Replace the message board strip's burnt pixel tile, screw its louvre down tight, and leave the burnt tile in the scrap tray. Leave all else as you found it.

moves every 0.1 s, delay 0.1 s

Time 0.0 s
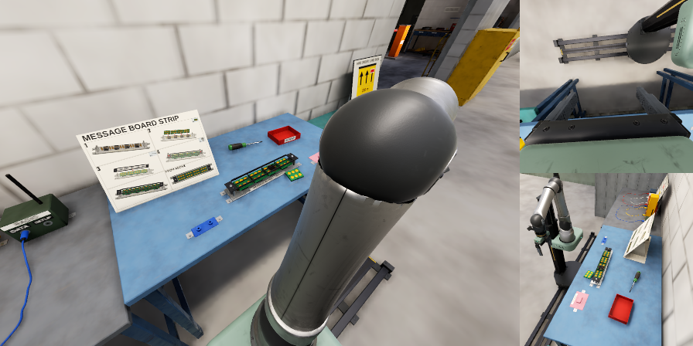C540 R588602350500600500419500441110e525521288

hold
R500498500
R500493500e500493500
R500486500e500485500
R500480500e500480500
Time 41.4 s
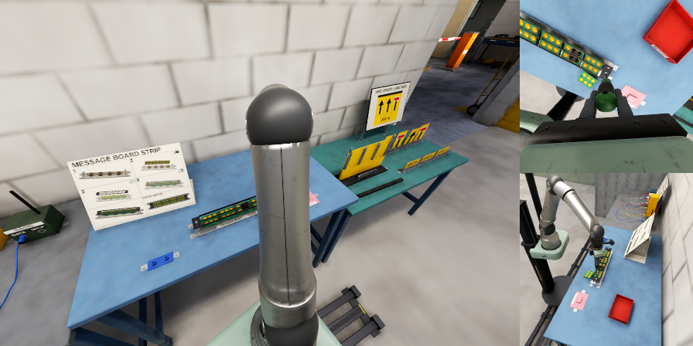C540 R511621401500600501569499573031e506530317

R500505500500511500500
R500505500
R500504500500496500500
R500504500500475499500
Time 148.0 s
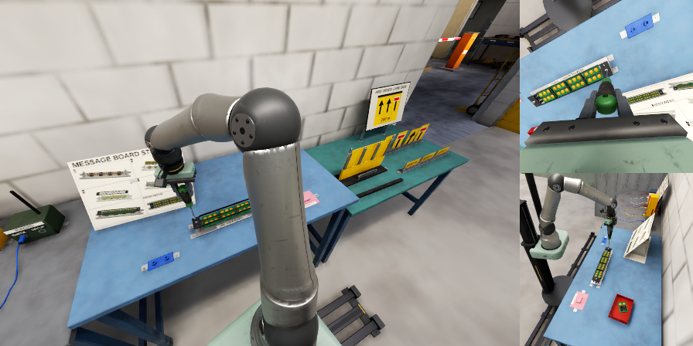C540 R433622365499600505405501469031e503529316

R499500500500442500500
R500500500500442500500e514506515
R500500500500443500500
R500500500500443500500
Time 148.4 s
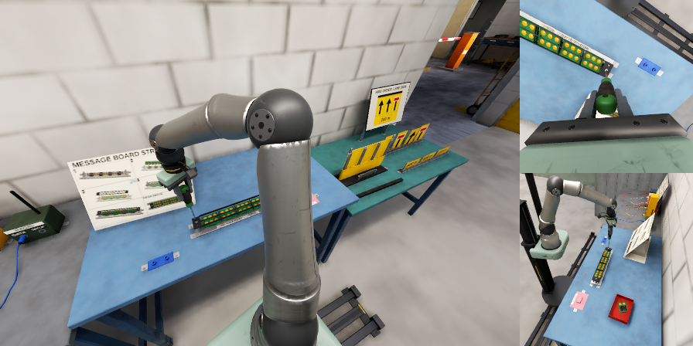C540 R433622365496600502465501406031e509532322

R500500499500443500500e516514522
R500500500500442501500
R500500500500443501500
R500500499500443500500
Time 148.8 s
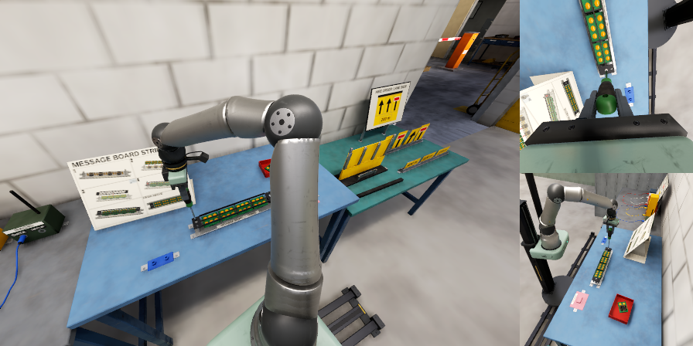C540 R433622365495600498551501414031e515538331

R500501500500443500500e510522527
R500500501500443500500
R500500500500447500500
R500503499500467500500
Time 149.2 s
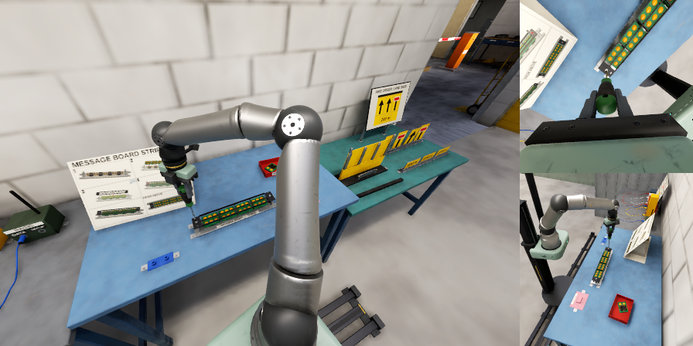C540 R433622365498600495599501484031e519547342

R500505500500489500500
R500505500
R500505499500504500500
R500505500500525500500e499493494
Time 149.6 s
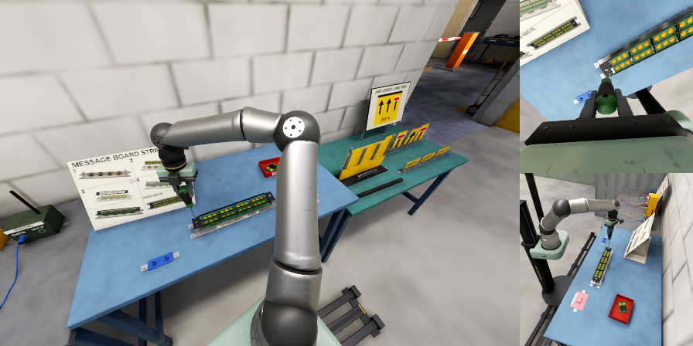C540 R433623365499600495600501502031e519548343

R500505500500547500500e496485485
R500504500500556500500
R500504500500558500500
R499504500500559499500
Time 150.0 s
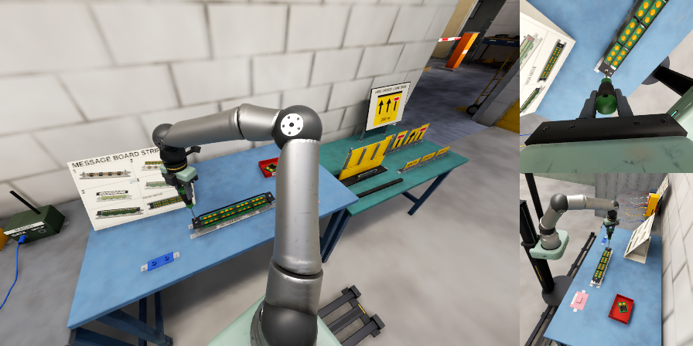C540 R433623365496600497579501438031e516540335

R500504500500559499500
R500504500500559500500e487485478
R501504500500559500500
R500504500499558499500
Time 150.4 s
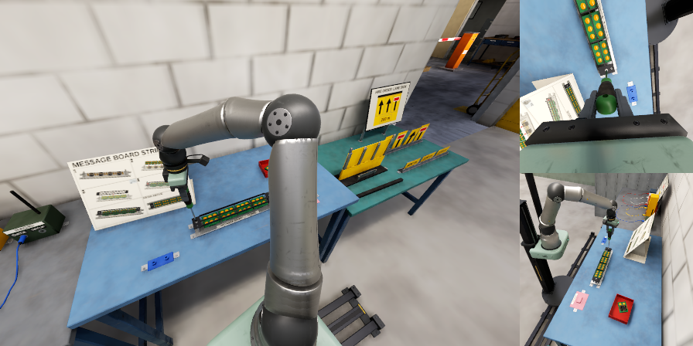C540 R433623365494600501501501400031e510533324

R500504500499558499500
R501504500499559500500
R501504499499559500500e487496489
R500504499499559500500e488498493
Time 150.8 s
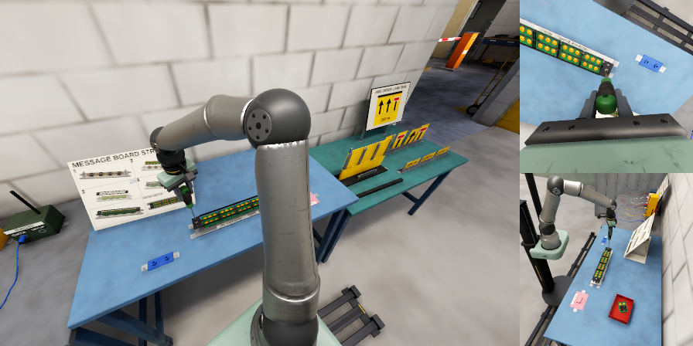C540 R433623366497600505423501436031e503530316

R500504499499558500500e488499494
R500504499499558500500e488500495
R500504499499559500500e489500496
R500504499499559501500e490500497
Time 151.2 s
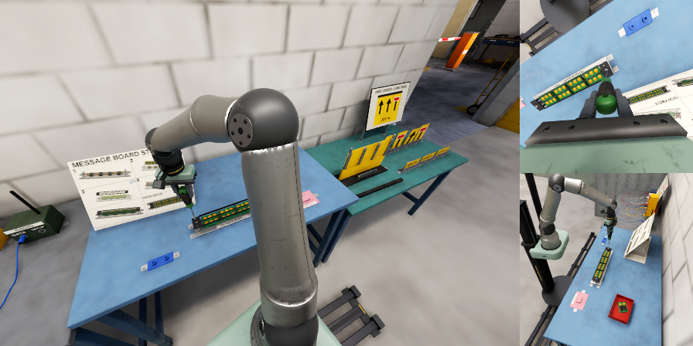C540 R433623366502600505402501519031e498529313

R500504499499559501500e490501498
R500504499499558501500e491501498
R500504499499558501500e492501498
R499504499500559501500e492501499
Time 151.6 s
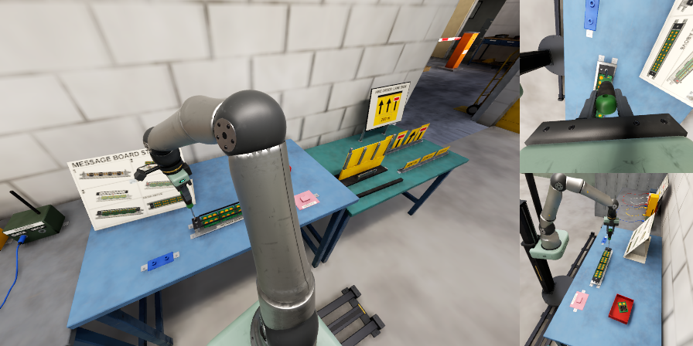C540 R433623365505600502452501588031e494529312

R499504499500555500500
R499504500500534501500
R500504500500512501500
hold
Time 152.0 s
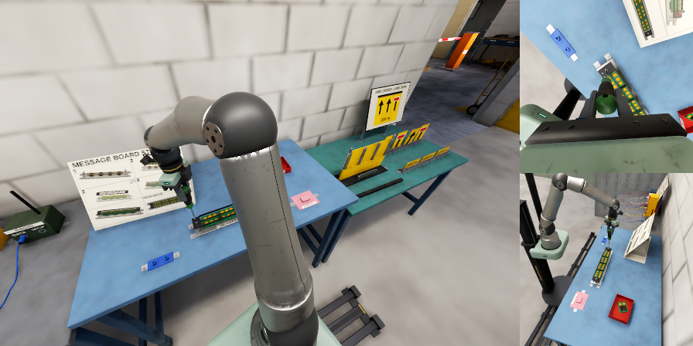C540 R433624365505600499513501599031e492529311

hold
R500499500
R500495500499497500500
R499495500499476500500
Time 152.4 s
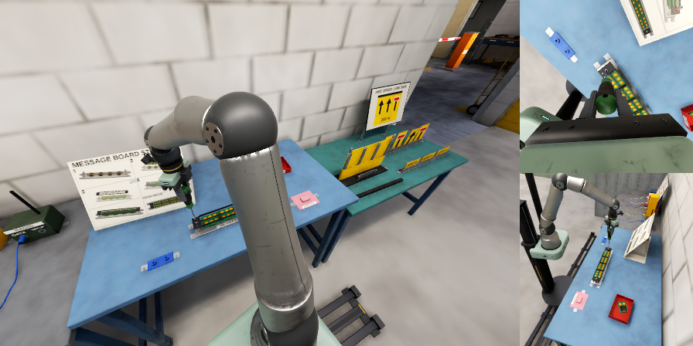C540 R433623365506600498512501599031e493529311

R500498501500454500500
R500499501500445500500
R500499500500443500500
R500500500500443500500e511499503
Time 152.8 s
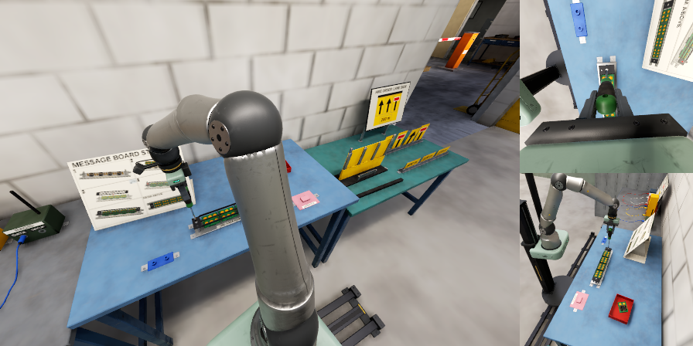C540 R433622365505600503438501578031e495529311

R500500500500443500500
R500500501499442500500
R499500500499442500500
R500500500500443500500e512501506
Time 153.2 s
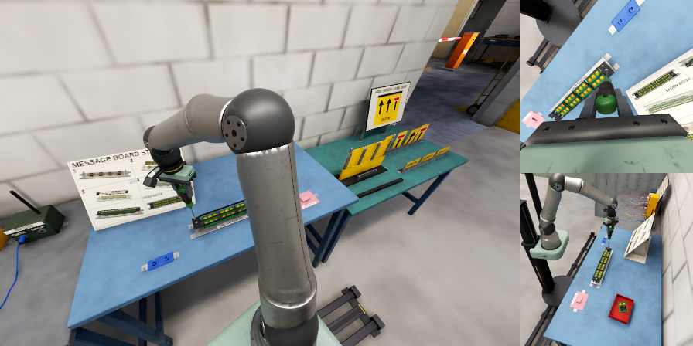C540 R433622365501600505400501501031e499529313

R500500500500443501500
R500500500500443501500
R500500500500442500500
R500500499500443500500e514506515
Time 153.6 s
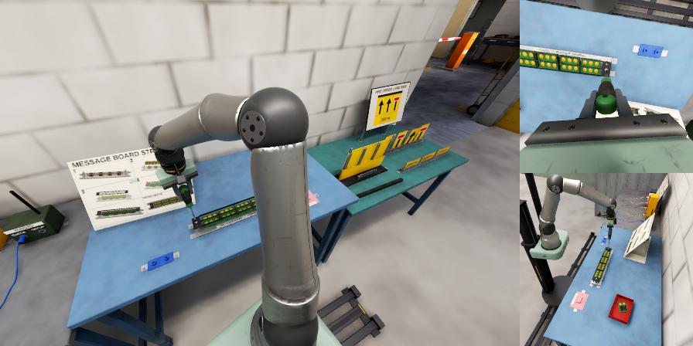C540 R433622365496600504436501423031e505529316

R500500499500443500500
R500500500500443500500
R499500500500442500500e515513523
R500500500500442500500
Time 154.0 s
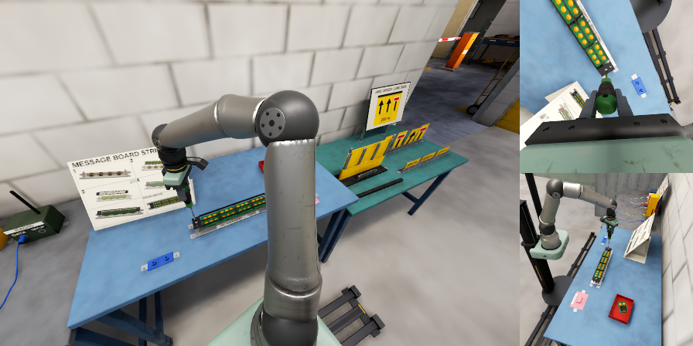C540 R433622365494600499520501402031e512534325

R501500500500443500500
R500500499500443500500e512519527
R500500500500443500500
R500500501500443501500
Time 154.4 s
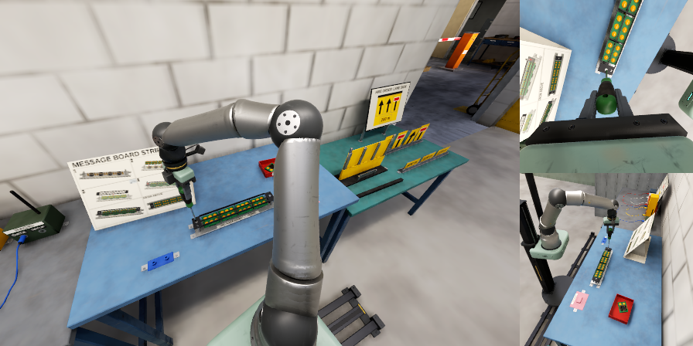C540 R433622365497600495588501453031e517542336

R500501500500447501500
R500503500500467500500
R500504500500489500500
R500505499
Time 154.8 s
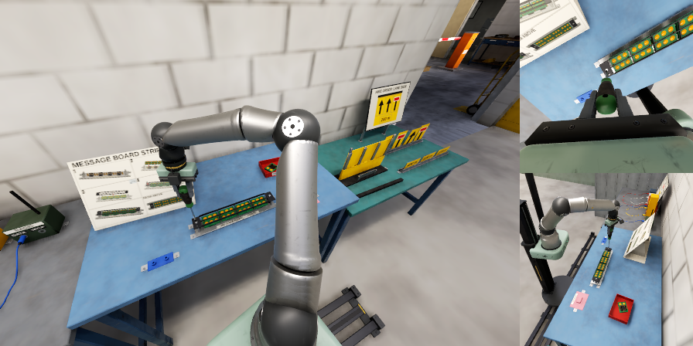C540 R433623365499600494600501503031e519548343

R500505500500504500500
R499505500500525500500e498494494
R499505500500547500500
R500504500500556500500
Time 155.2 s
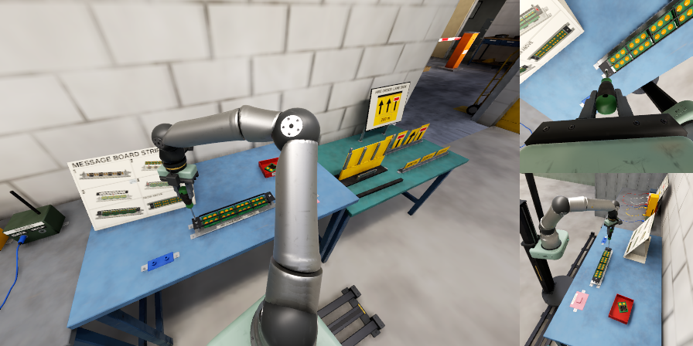C540 R433624365497600495594501467031e517544339

R500504500500558500500
R500504500500559500500
R500504500500559499500e487484476
R500504500500559499500e486487479
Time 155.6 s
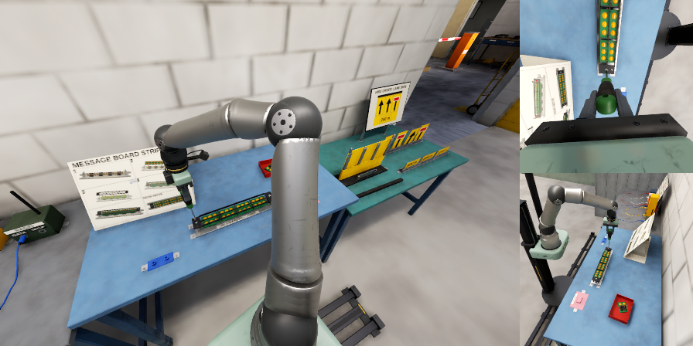C540 R433624365494600499534501406031e513535328

R500504500499558499500
R501504500499558500500
R501504499499559499500
R500504499499559499500
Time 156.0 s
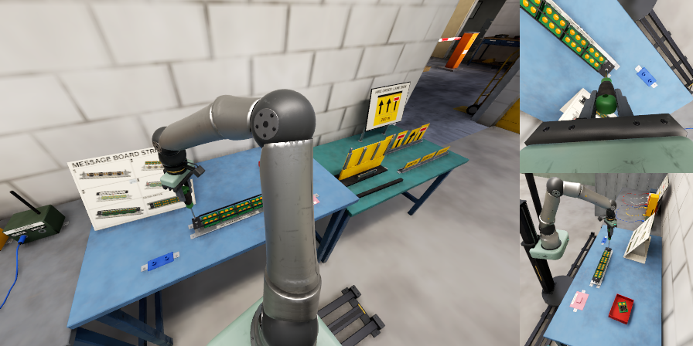C540 R433624366495600504448501414031e506530318

R500504499499558499500
R501504499499559500500e488499494
R501504499499559500500
R501504499499558501500
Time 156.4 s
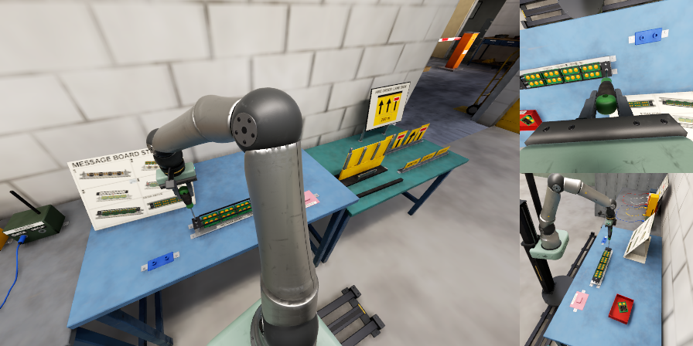C540 R433624366500600507401501486031e500529313

R500504499499558500500
R500504499499559500500
R500504499499559501500
R500504499499558501500e493502502
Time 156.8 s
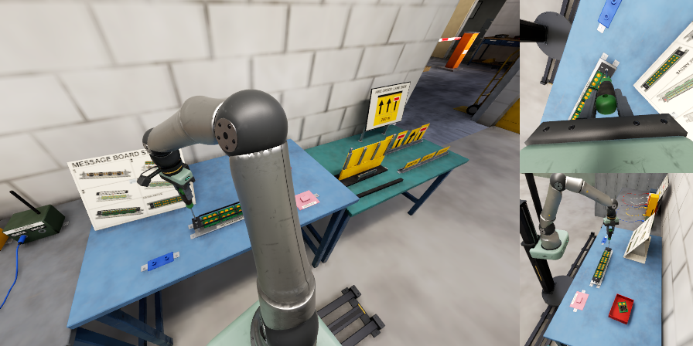C540 R433624365505600504427501568031e495529311

R499504499499558501500
R499504499499559501500
R499504499500555501500
R499504499500534501500
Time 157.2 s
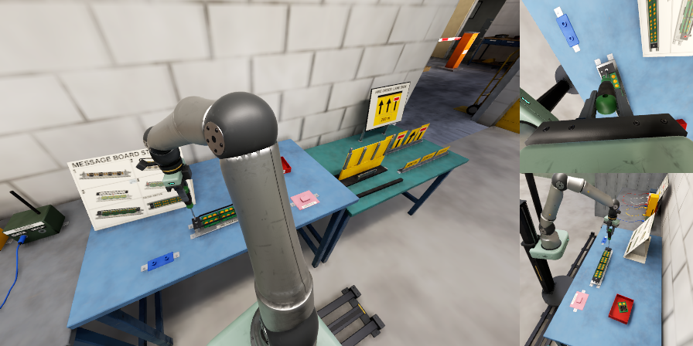C540 R433624365506600499504501600031e492529311

R499504500
hold
R499504500500501501500
hold
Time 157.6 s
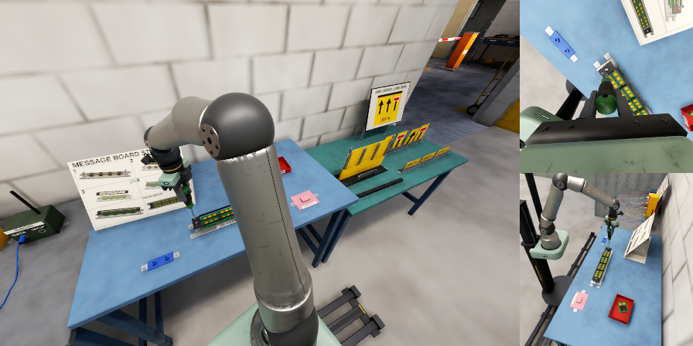C540 R433624365506600498514501599031e491529311

hold
R499500500
R499496500499497500500
R499495500499477500500
R500497501500457501500
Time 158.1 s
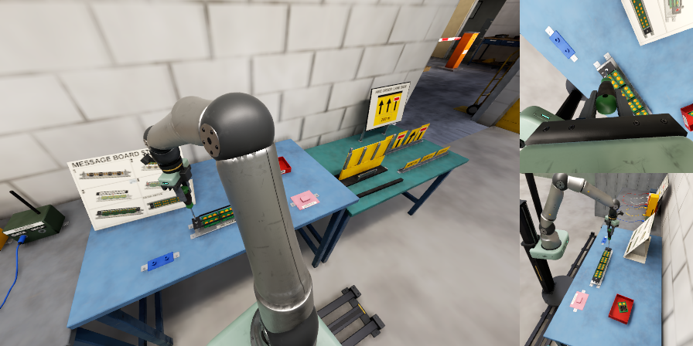C540 R433623365507600498507501600031e492529311

R501499501500449501500e509499503
R500499500500447500500
R500500501500447500500
R500500500500446500500
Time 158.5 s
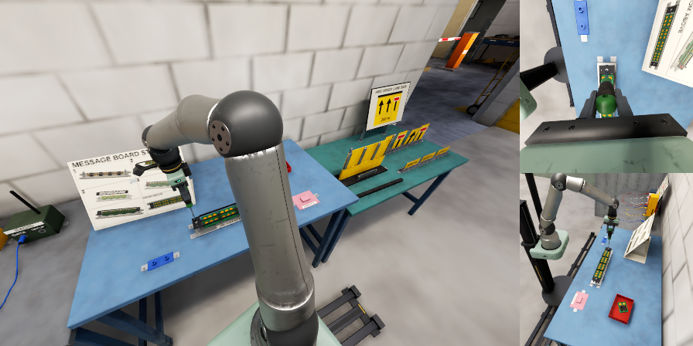C540 R433622365505600503434501575031e495529311

R500500500500447500500
R500500500500447500500e511500504
R500500500500446500500
R500500501500446500500
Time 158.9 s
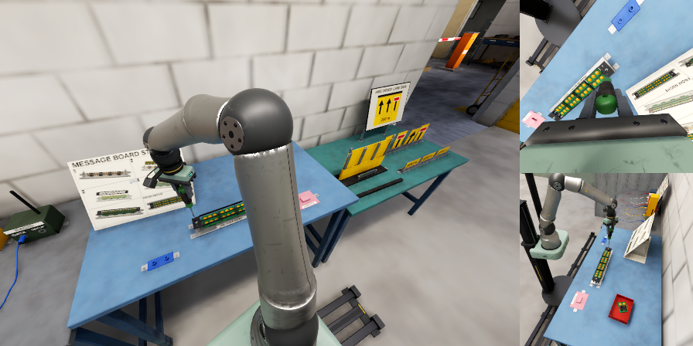C540 R433622365501600506400501502031e500528312

R499499500500447500500
R499500500500447500500
R500500500500446500500e513504512
R500500499500446500500
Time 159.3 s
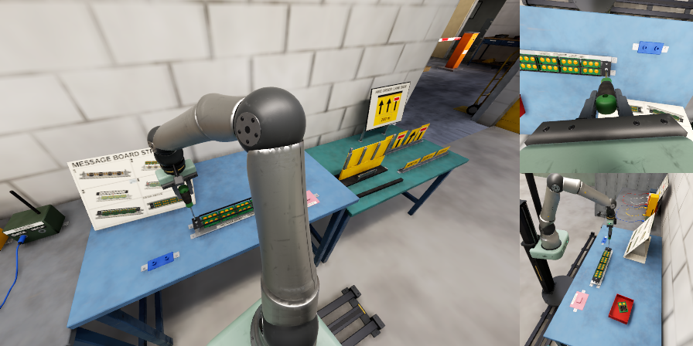C540 R433622365496600505431501428031e505529316

R500500500500447500500
R500501499500451500500e513508517
R500502500500469500500
R500504501
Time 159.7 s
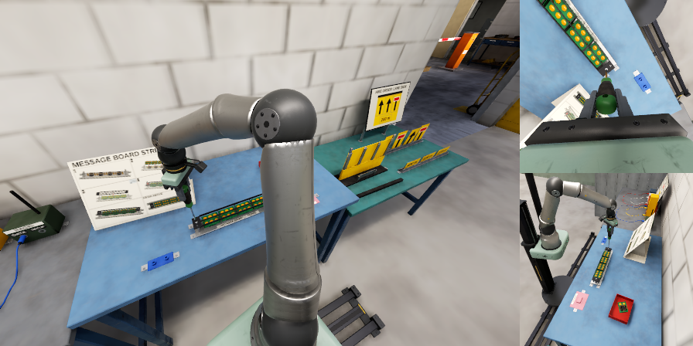C540 R433623365494600501499501400031e510532322

R499505499
R500506500500503500500
R501506500500521500500
R500507500500542500500
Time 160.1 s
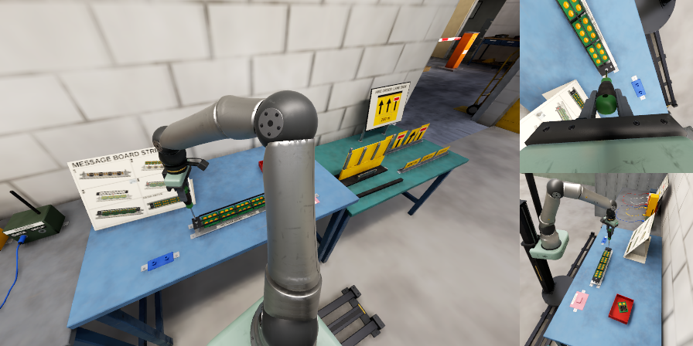C540 R432623365494600502497501400031e508532321

R500506500500550500500
R501506500499551500500
R501506500499552500500
R500506500499552500500e489499495
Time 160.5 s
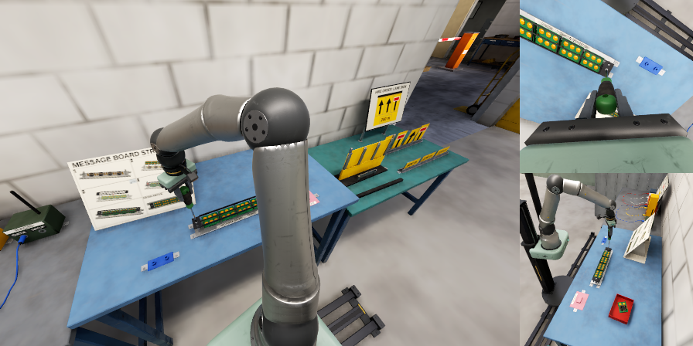C540 R433624366496600506430501429031e502529314

R500506499499552500500e490500498
R500506500499552500500e490500498
R500506499499552500500e489501498
R500506499499548500500e491502498
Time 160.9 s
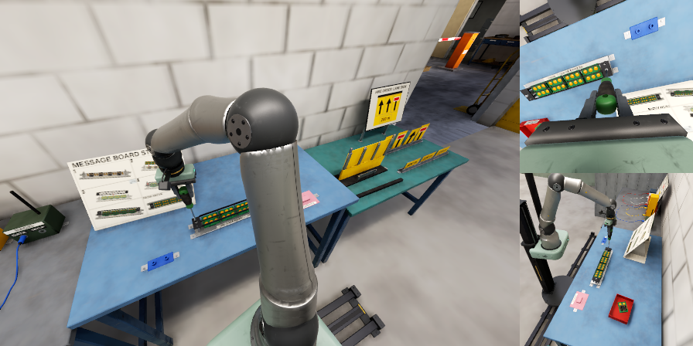C540 R433624366502600507400502500031e498529313

R500506499499530501500e495501500
R500506499499511501500
R500506500
hold
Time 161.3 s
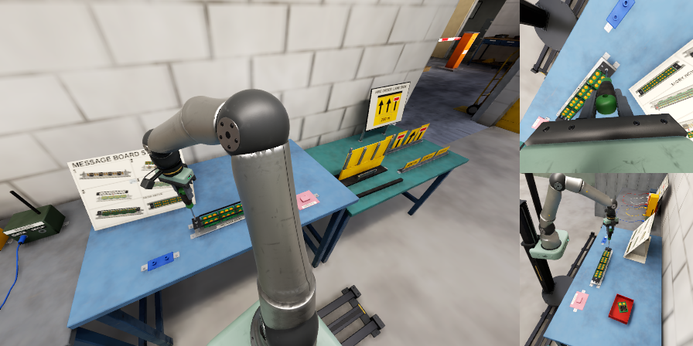C540 R433624365504600506406501534031e496529312

R500506500499504501500
R500506499499520501500
R500506499499536500500
R499506499499542500500
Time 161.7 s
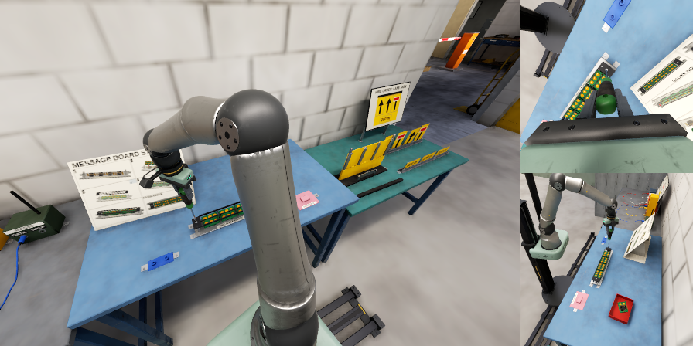C540 R433624365505600505414501551031e495529312

R500506499499541500500
R500506500500527501500
hold
R501506500500505500500
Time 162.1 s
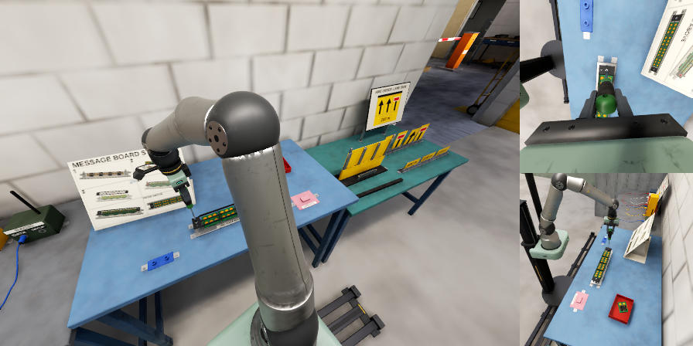C540 R433624365506600503444501583031e493529311

hold
hold
R501500501499501500500
R501493501499499501500
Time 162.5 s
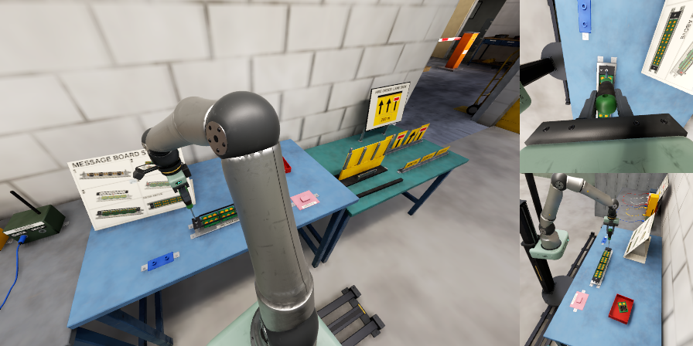C540 R433624365506600503445501583031e493529311

R504480501499495501500
R508469503499488500500
R520480510498471500500
R532493516497454500500
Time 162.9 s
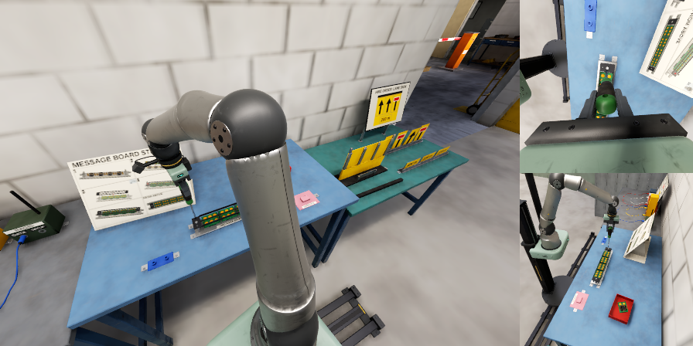C540 R436615367505600502432502574031e498527308

R539499517497446500500e521498502
R539500518497444500500
R539500518497444501500
R538500518497444501500
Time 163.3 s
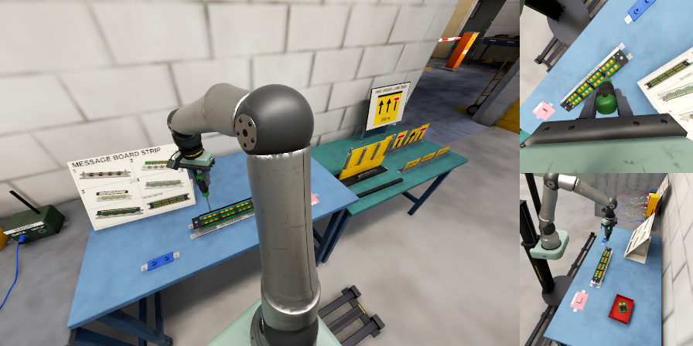C540 R453615374503600500400503500031e506526308

R538500518497445501500
R538500518498445501500
R538500518498444501500e520502506
R538500517498444502500e522503508
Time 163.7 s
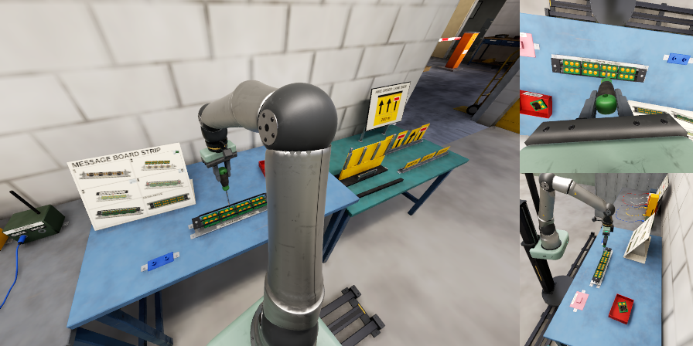C540 R470614382501600499434500425031e514526310

R539500518498445502500e521504508
R538500518499444502500e522505508
R537500518500444503500
R538500518499445503500
